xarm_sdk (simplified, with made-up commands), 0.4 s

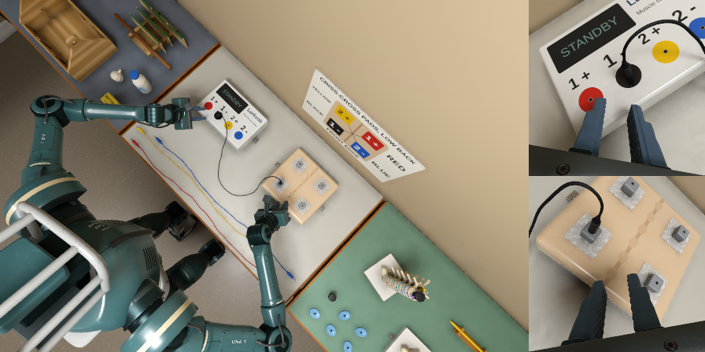R 494 -216 112, 61 6 -79, 65 -61 45, 24. L 532 249 98, 62 -21 -76, -63 -70 -33, 24. Base. Camera 410 -205 1177, 11 10 -99, 70 -71 0
right.set_servo_cartesian([494.5, -215.7, 111.6, 150.2, -24.1, 59.8])
right.set_gripper_position(182)
left.set_servo_cartesian([532.1, 249.3, 97.6, -156.5, -34.4, -56.0])
left.set_gripper_position(187)
base.move(0.0, 0.0, 0.0)

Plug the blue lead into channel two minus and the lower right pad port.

right.set_servo_cartesian([444.2, -268.1, 112.3, 147.3, -1.3, 64.6])
left.set_servo_cartesian([490.1, 263.2, 101.7, -155.6, -11.9, -60.3])
